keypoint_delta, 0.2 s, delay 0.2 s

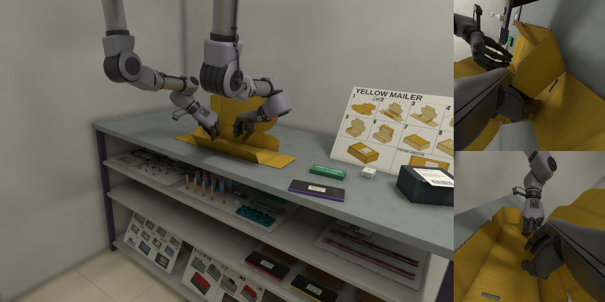R 68 342 1116, -20 94 26, -66 -33 68, 22, tips 14 31 123, 22 67 127, 5 68 126, -13 69 122, -33 71 111. L -45 380 1233, 31 84 45, -80 -2 60, 0, tips 13 -39 124, 21 -51 125, 5 -50 122, -12 -43 55, -28 -40 50. Base. Camera 406, 1 34 94, 100 -3 0

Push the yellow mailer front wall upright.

R485453440497508477488488531t501484501i501511499m500510500r499509500l499507499 L501513500497502495497502495t507460476i498521488m500517491r500500500l500500500 B500500500
